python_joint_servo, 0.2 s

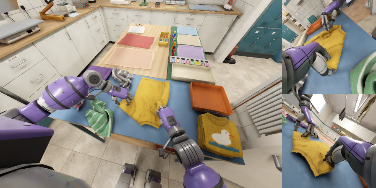R joints -8 19 -25 131 -5 -30 10, 354 -30 33, 52 25 -82, 73 36 57, 0, tips 12 40 125, 21 51 126, 4 52 126, -13 47 122. L joints 34 53 -31 110 80 -67 -46, 383 183 16, 0 0 -100, -24 97 0, 38, tips 15 -20 124, 21 -73 125, 4 -73 125, -13 -74 122. Torso joints 497. Base. Camera 120 16 501, 58 13 -80, 21 -98 0
right.servo_j([-0.136, 0.323, -0.441, 2.291, -0.092, -0.515, 0.181])
right.gripper.move(0.000)
right.move_thumb(0.012, 0.040, 0.125)
right.move_index(0.021, 0.051, 0.126)
right.move_middle(0.004, 0.052, 0.126)
right.move_ring(-0.013, 0.047, 0.122)
left.servo_j([0.601, 0.925, -0.539, 1.926, 1.394, -1.171, -0.798])
left.gripper.move(0.038)
left.move_thumb(0.015, -0.020, 0.124)
left.move_index(0.021, -0.073, 0.125)
left.move_middle(0.004, -0.073, 0.125)
left.move_ring(-0.013, -0.074, 0.122)
torso.move(0.497)
base.move(0.000, 0.000, 0.000)

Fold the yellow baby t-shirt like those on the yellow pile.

right.servo_j([-0.155, 0.275, -0.450, 2.278, -0.136, -0.506, 0.171])
right.move_thumb(0.017, 0.061, 0.117)
right.move_index(0.020, 0.039, 0.121)
right.move_middle(0.005, 0.046, 0.123)
left.servo_j([0.602, 0.925, -0.541, 1.924, 1.391, -1.173, -0.798])
left.move_index(0.020, -0.073, 0.126)
left.move_middle(0.003, -0.075, 0.126)
